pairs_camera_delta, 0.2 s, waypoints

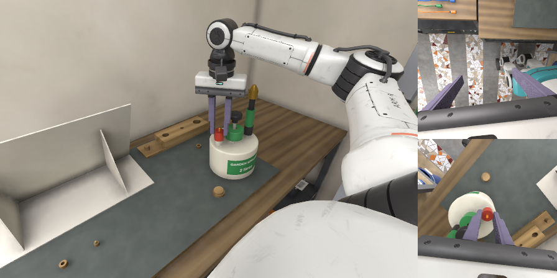R 31 -28 612, 0 82 57, -98 -12 17, 29. L -337 255 -132, 0 82 57, 62 -45 64, 128. Base. Head -51 35. Camera 504, 0 -82 -57

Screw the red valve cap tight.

R: position x=+0 y=+2 z=+2 rotation rx=+0.0 ry=+21.7 rz=+15.2 grip=-29 | L: position x=+0 y=+0 z=+0 | base forward=+0 left=+0 turn_left=+0.0
